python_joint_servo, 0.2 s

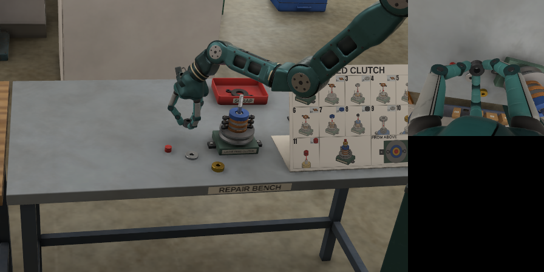R joints -1 28 66 22 -58 145, 594 46 71, 1 0 -100, -86 -51 0, 23, tips 0 -19 151, 19 11 152, -15 9 151. Torso joints 825. Base. Camera -338 1473 1087, 44 -72 -53, -82 -57 9
arm.servo_j([-0.023, 0.480, 1.144, 0.377, -1.020, 2.531])
arm.gripper.move(0.023)
arm.move_thumb(0.000, -0.019, 0.151)
arm.move_index(0.019, 0.011, 0.152)
arm.move_middle(-0.015, 0.009, 0.151)
torso.move(0.825)
base.move(0.000, 0.000, 0.000)

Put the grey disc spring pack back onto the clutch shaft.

arm.servo_j([-0.026, 0.485, 1.340, 0.329, -1.204, 2.631])
arm.gripper.move(0.008)
arm.move_thumb(0.000, 0.005, 0.138)
arm.move_index(-0.013, -0.007, 0.129)
arm.move_middle(0.014, -0.008, 0.129)
